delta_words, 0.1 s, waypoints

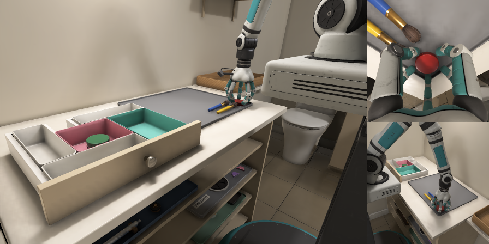R 271 274 974, 0 100 0, 79 0 61, 64, tips 0 -40 146, 38 -12 147, 23 32 146, -23 33 146, -38 -12 147. Base. Camera 1103, 1 38 93, 100 -4 0

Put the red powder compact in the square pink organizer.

R down 6 tipaway 0 close 6t500504500i495502500m497496500r503496500l505502500 B500500500
